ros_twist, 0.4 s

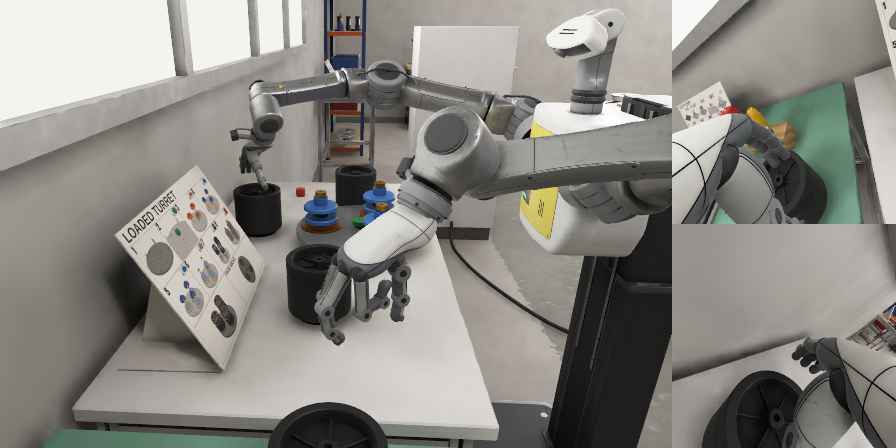R 832 -255 156, 1 -1 -100, 48 -88 1, 104, tips 6 -32 121, 25 135 120, 6 135 120, -11 132 119. L 502 550 235, 0 0 -100, -84 -54 0, 71, tips 12 -8 134, 26 -94 135, 7 -94 136, -11 -44 71. Base. Camera 503 1058 568, 6 -92 -38, -100 -7 0

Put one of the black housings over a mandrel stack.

right_twist: {linear: {x: 0.000, y: -0.002, z: -0.082}, angular: {x: -0.02, y: 0.00, z: -0.17}}
right_gripper: {position: 0.103}
right_thumb: {thumb_x: 0.001, thumb_y: 0.025, thumb_z: 0.009}
right_index: {index_x: 0.000, index_y: -0.035, index_z: 0.026}
right_middle: {middle_x: 0.000, middle_y: -0.027, middle_z: 0.020}
right_ring: {ring_x: 0.000, ring_y: -0.024, ring_z: 0.017}
left_twist: {linear: {x: 0.000, y: 0.000, z: 0.000}, angular: {x: 0.00, y: 0.00, z: 0.00}}
left_gripper: {position: 0.071}
left_thumb: {thumb_x: 0.000, thumb_y: 0.000, thumb_z: 0.000}
left_index: {index_x: 0.000, index_y: 0.000, index_z: 0.000}
left_middle: {middle_x: 0.000, middle_y: 0.000, middle_z: 0.000}
left_ring: {ring_x: 0.000, ring_y: 0.000, ring_z: 0.000}
cmd_vel: {linear: {x: 0.000, y: 0.000}, angular: {z: 0.000}}
